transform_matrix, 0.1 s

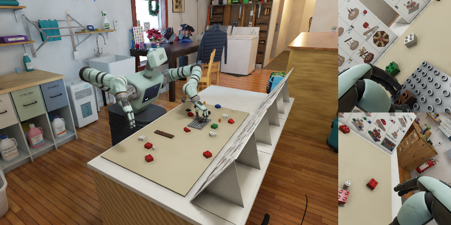R 448 -533 969, 0 0 -100, 86 -51 0, 81, tips 13 -10 103, 20 89 104, 6 90 105. L 626 -77 844, 1 -2 -100, -100 3 -1, 25, tips 13 -20 104, 20 -58 105, 6 -58 105. Base. Camera 1164 -1216 1459, -52 75 -41, 83 56 -2
right matrix: 0.505 0.863 -0.001 0.448 0.863 -0.505 0.002 -0.533 0.002 -0.002 -1.000 0.969; gripper: 0.081; thumb: 0.013 -0.010 0.103; index: 0.020 0.089 0.104; middle: 0.006 0.090 0.105
left matrix: -0.029 -0.999 0.013 0.626 -0.999 0.029 -0.019 -0.077 0.018 -0.013 -1.000 0.844; gripper: 0.025; thumb: 0.013 -0.020 0.104; index: 0.020 -0.058 0.105; middle: 0.006 -0.058 0.105
base: 0.000 0.000 0.000

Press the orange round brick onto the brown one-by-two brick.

right matrix: 0.505 0.863 -0.001 0.448 0.863 -0.505 0.003 -0.533 0.002 -0.002 -1.000 0.969; middle: 0.005 0.090 0.105
left matrix: -0.047 -0.999 0.012 0.638 -0.999 0.047 -0.018 -0.058 0.017 -0.013 -1.000 0.863; index: 0.020 -0.059 0.105
